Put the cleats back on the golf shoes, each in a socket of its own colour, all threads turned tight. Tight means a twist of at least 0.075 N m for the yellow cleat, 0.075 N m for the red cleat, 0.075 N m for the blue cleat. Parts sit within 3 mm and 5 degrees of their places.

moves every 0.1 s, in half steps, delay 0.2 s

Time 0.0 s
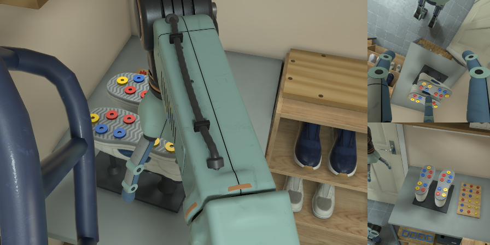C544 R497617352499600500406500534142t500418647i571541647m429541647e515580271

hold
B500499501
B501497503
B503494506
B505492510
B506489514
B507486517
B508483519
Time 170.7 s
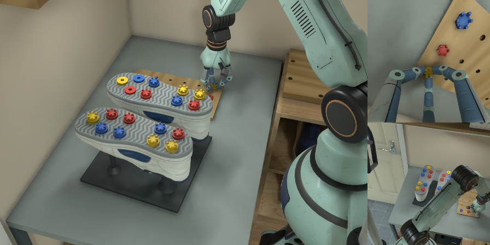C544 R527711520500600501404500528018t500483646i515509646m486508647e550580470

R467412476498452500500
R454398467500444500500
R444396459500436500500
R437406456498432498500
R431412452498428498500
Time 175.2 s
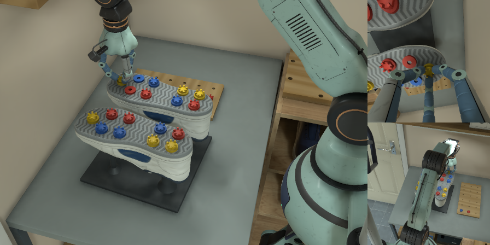C544 R461668472500600500461500592017t500484646i516507646m487509647e532571437

R498500500500538500500
R498500500500528500500i490499497m504491497
R498500500500518500500
R500500500500512500500
R500500500500494500500i490500496m504490496
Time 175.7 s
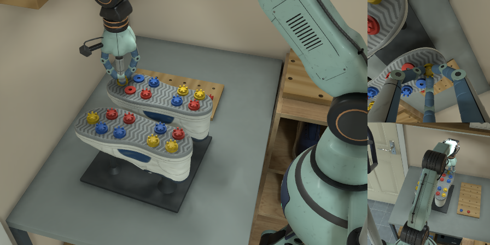C544 R461668472500600500491500600017t500483647i516506647m488510647e532571437

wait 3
Rt501506497i490501496
Rt500503498i495500498m502495498
R500498500t500500501i500499500m501500500
R500490500t500498500i502501500m498501500
R500478500t500496500i503502500m496502500
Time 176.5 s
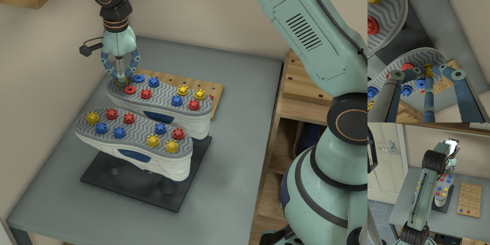C544 R461668472500600500488500599018t500483647i516507646m487509647e532571437

R510466505500490500500t500494499i505504499m493503499
R531458516500470500500t500495500i503503500m494502500
R560466533500450500500t500498500i502503500m496501500
R589486549500438498500
R606510558500428498500
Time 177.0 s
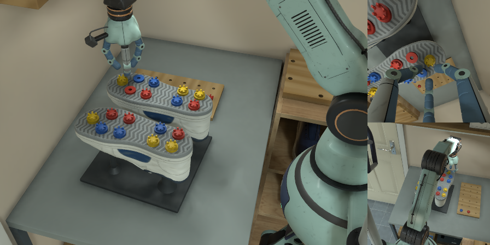C544 R468660475499600500468500595030t500477647i520510646m481512647e539566436

R608532560500420498500i500501500
R603550556500416498500
R597564552500412498500
R593574551500408500500
R587582547500408498500
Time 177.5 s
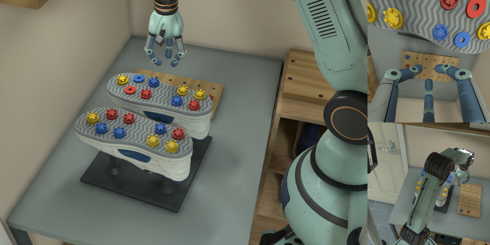C544 R496670491500600500412500548030t500477647i520512646m480512647e550561442

R581588543502410498500
R574598540502412500500
R564600534500418500500
R556600531500422498500
R541584522502432500500
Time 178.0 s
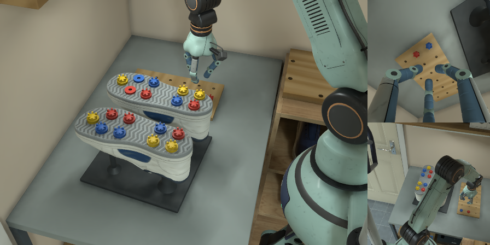C544 R517694503499600499405499469030t500477647i520512646m480512647e550568455

R525562513502442500500
R512536505502458500500
R504514502
R502504500
hold
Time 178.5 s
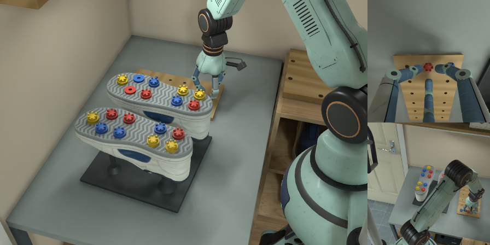C544 R523709506499600500428500431030t500477647i520512646m480512647e548575463

R500500500500500500500
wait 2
R500512500500498498500
R498526502
R498526502500498500500
R498518500
